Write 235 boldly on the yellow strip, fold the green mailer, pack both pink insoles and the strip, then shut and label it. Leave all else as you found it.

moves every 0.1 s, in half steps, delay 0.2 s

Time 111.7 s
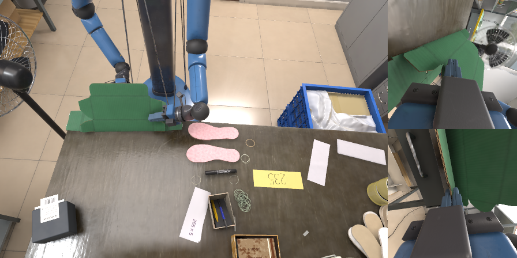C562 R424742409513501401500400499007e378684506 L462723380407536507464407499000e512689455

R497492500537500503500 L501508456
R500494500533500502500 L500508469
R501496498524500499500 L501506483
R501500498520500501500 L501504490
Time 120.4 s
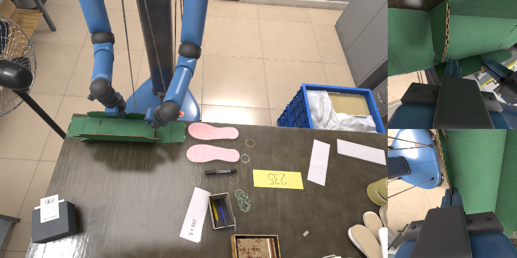C562 R429736391512599510497511401007e407689462 L459736385454583530413451503000e504686445

L551500486459476499500
L559496508452476491500
L562492529450476481500
L557492541450480473500
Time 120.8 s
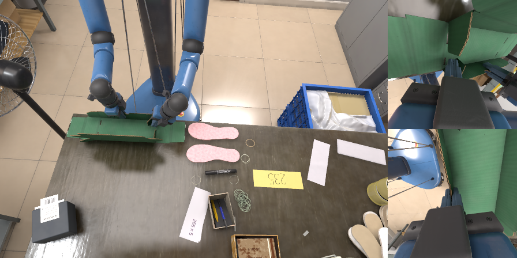C562 R429736391512599510497511401007e407689462 L466737381451587503413451502000e508690458

L547496543449484467500
R497500500 L539500544448486466500
R497494500 L532502543450488466500
R498484499 L528502542453490465500
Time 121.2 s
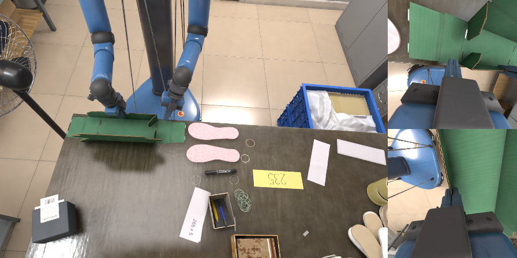C562 R429736391512599510497510401007e407689462 L479736389470588463405470504000e514690488

R500478497 L524502536456494471500
R500476494 L516512524469496481500
R500476494497502500500 L508524512485498490500
R500480494496502499500 L503518505494500495500
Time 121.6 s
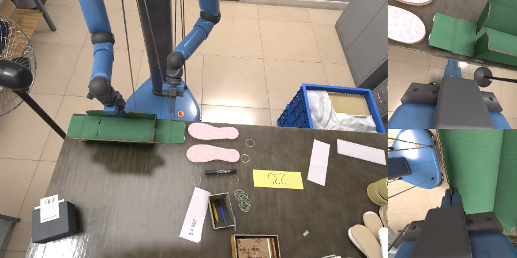C562 R429733390512599510496510401007e407689462 L485736398495574433400495503000e530683505

R500486494496502499500 L502506501
R500492497
R500496500 L500500500
hold
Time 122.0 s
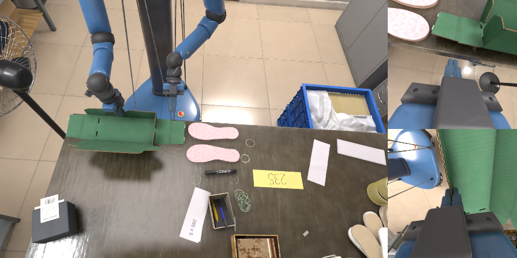C562 R429728389512599507495507400007e407689461 L486739400498568427400500503000e535682505

hold
L500500500500498500540
L500500500500498500540
L500500500500500500540
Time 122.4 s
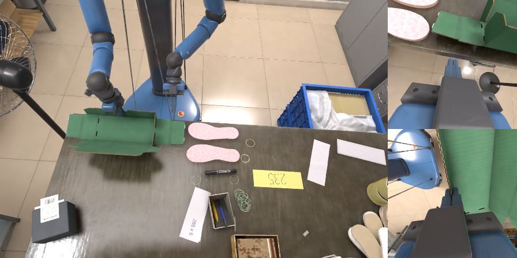C562 R429728389512599506495507400007e407689461 L486739400498568427400500502000e534682505

L500498500500500500540
L500498500500500500540
L500500500500500500529
hold
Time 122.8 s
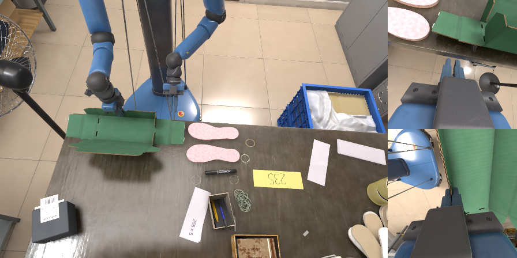C562 R429728389512599506495507400007e407689461 L486739400499568427400500502017e534683505

hold
L500500497
L500502487
L499504476
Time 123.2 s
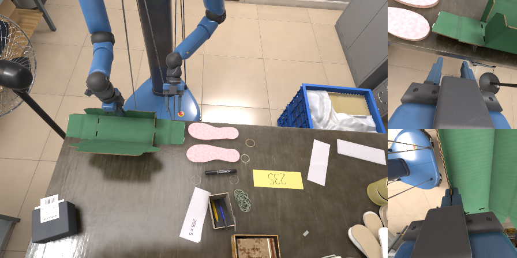C562 R429728389512599506495507400007e407689461 L486739400499568427400500502046e534683505

L499502470
R500502500 L500500466
R500508503503500500500 L499500465
R499514504506500500500 L497500466
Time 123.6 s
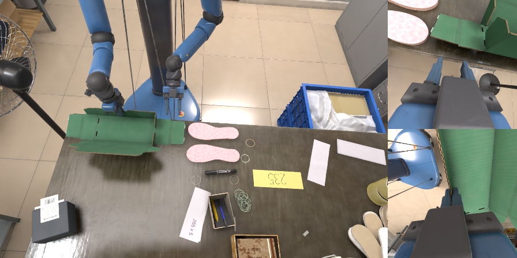C562 R429728389512599506495507400007e407689461 L486740395499568427400500502046e531684503

R499520507507500501500 L495498478
R500526506 L493496489
R500528506504498501500 L491494495
R500528506 L488490495
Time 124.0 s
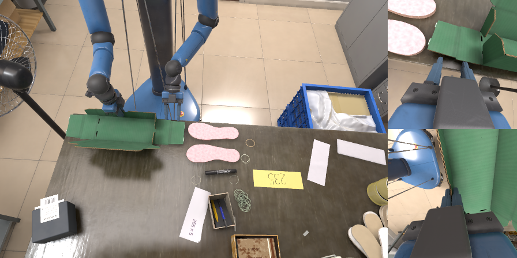C562 R429730390512599509495509401007e407689461 L486740388499569427400500502046e526686499

R500526506503498505500 L479480490
R500522506504496508500 L470468485
R498514506503496505500 L470454483499500504500
R498508506 L479448485498500509500
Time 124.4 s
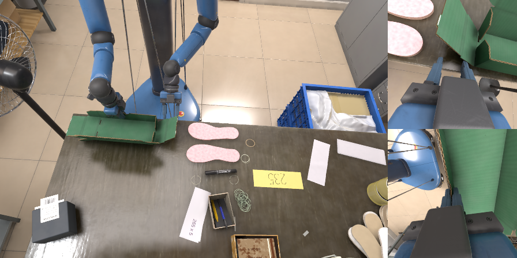C562 R429735390512599509494510401007e407689462 L483739388499569428400501502046e525687497

L486452488500500518500
L494460492501500527500
L497464495500500531500
L495468496500500531500
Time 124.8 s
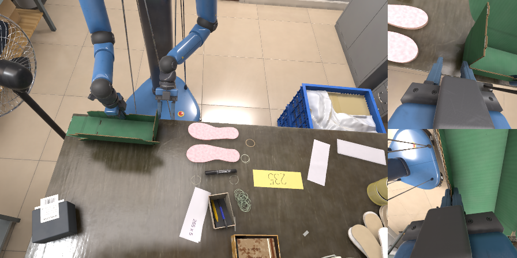C562 R429736390510599509494510401007e407689462 L479729385494569428400494502046e524688495

L491474495500500531500
L487484494500500531500
L482494493500500531500
L480502493500500531500
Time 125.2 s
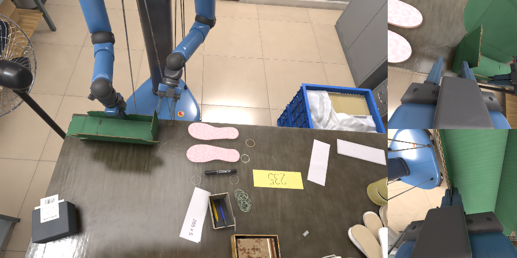C562 R429736390510599509494510401007e407689462 L477722384478566428404471502046e522687499

L478504492500500531500
L477504491501500530500
L479500490501500527500
L484500491499500523500
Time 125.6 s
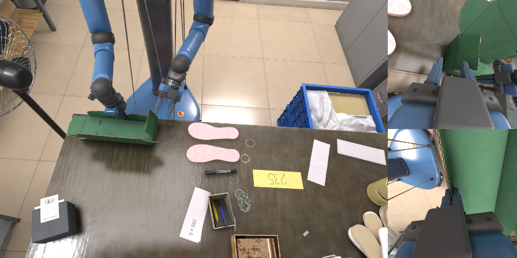C562 R429736390510599509494509401007e407689462 L474722383464559428414449502045e520686501

L488500492500498513500
L494500495500498506500
hold
L498502499
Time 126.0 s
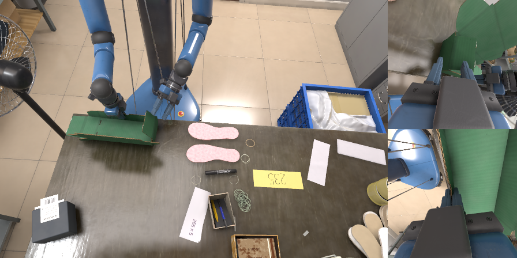C562 R429736390510599508493509401007e407689462 L471722382455553428423436501046e518687501

hold
R503508505 L501502498
R510508506 L508502499
R522508508 L518502500501502498500
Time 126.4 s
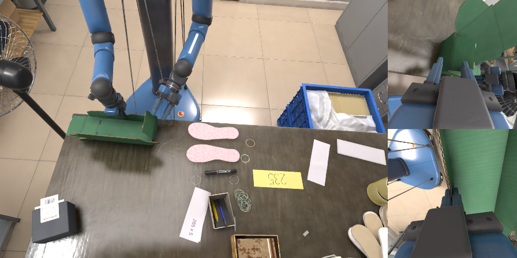C562 R429736390510599508493509401007e407689462 L470722382454553428424435501046e518687501

R539508507504498501500 L535502499
R553508508 L549502497500502500500
R562508508504500501500 L558502497500504500500
R566508509 L561502497
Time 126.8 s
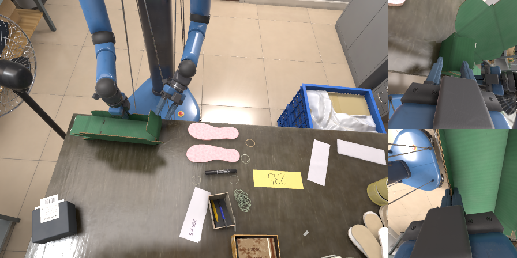C562 R434736391510599509493509401007e408689462 L476722382454553429424436502046e516686502

R563508509503500500500 L558504497501502498500
R556508508503500500500 L552502497500502497500
R544508506 L541502498498502499500
R533508504503498500500 L528502498
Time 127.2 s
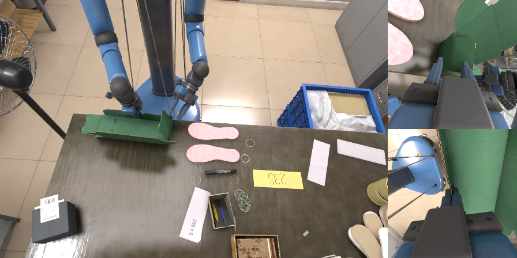C562 R447736392510599509490510401007e411689460 L489722382452553430424435504046e508687502

L514504499
R507508504
hold
hold
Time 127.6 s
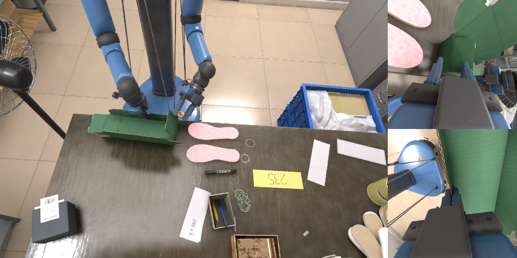C562 R452736392510599509490510401007e413688459 L494722382451552430424435505046e505687501

L501502498
L497504497
L482512490501502498500
L466518484501506498500
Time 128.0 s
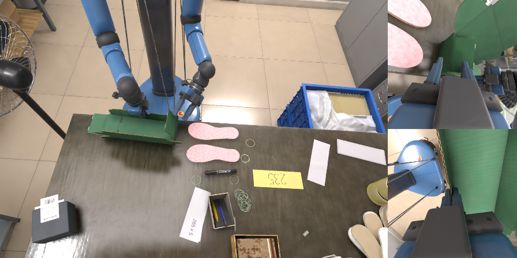C562 R452736392510599509490510401007e413688459 L494722382451552430424436505046e505687501

L466520484498504490500
L473516485493500484500
L481514489491498479500
L483514489491496477500
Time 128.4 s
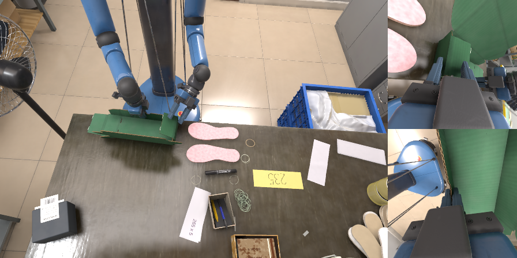C562 R452736392510599508489509401007e413688459 L489725379453554430420440507047e508687499

L483512489489496475500
L485510487488498477500
L486508486486498480500
L487508484481496482500
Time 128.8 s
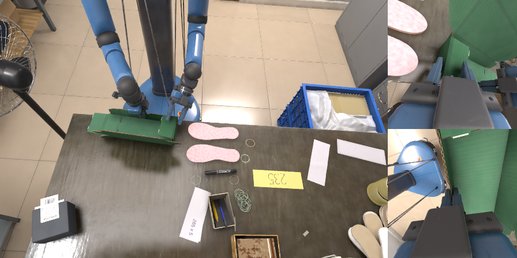C562 R452736392510599508488509401007e413688459 L487726378467556424410458508047e513687501

L490508484479496482500
L490506484477498483500
L492506485482500487500
L492504488487500491500
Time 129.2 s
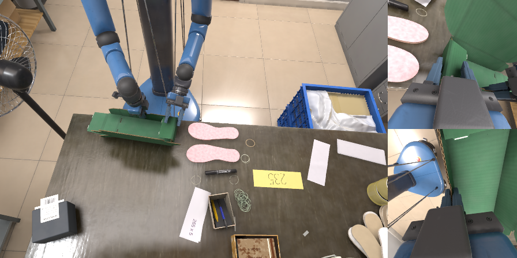C562 R452736392510599508488509401007e413688459 L486727376479549415404474510047e517687502

L493504489488498492500
L493504489488498492500
L493504489489500491500
L493504489489500491500
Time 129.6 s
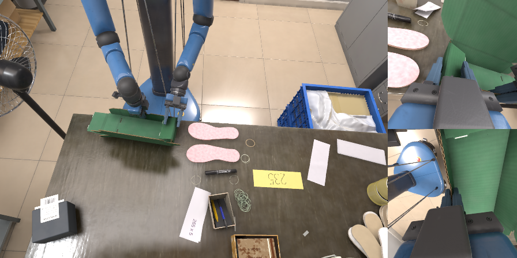C562 R452736392510599508488509401007e413688459 L485728374484541410402484510047e520687501

L493504486488498492500
L493504486490498494500
L493502484488498495500
L493500481485500496500
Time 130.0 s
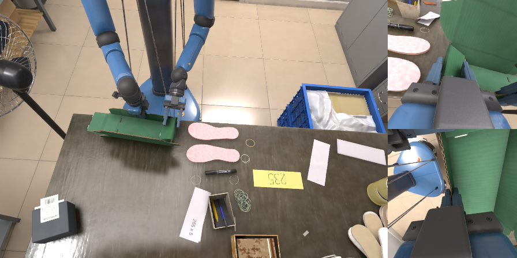C562 R452736392510599508488509401007e413688459 L485728373488534407401492510048e521687500

L491500479485500496500
L491498479487500497500
L491498479487500500500
L493498481487498500500
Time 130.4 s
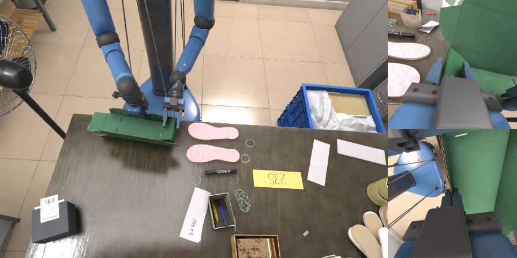C562 R452736392510599507487508401007e413688459 L485728371490526404401498510048e521687498

L493498484488498498500
L493500484488500498500
L494500482487500500500
L494500482486498501500
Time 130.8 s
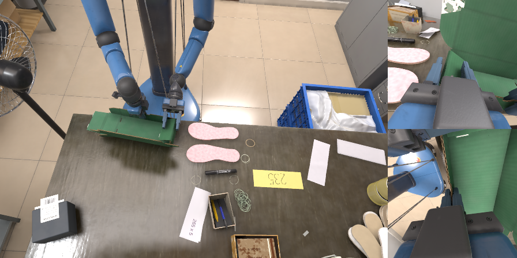C562 R452736391510599507487508401008e413688459 L485727370490518402401499510048e520688496

L495502485486498501500
L495504488487500500500
L495506488487498500500
L495508490487498500500
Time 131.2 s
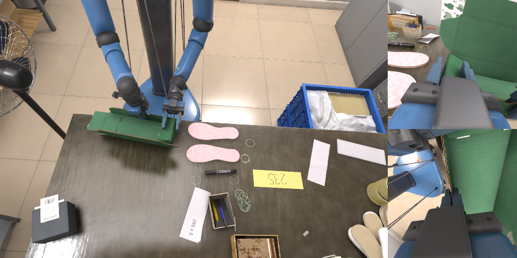C562 R452736391510599507487508401008e413688459 L485726369489509401401499511047e519688494

hold
L496512489494498498500
hold
hold
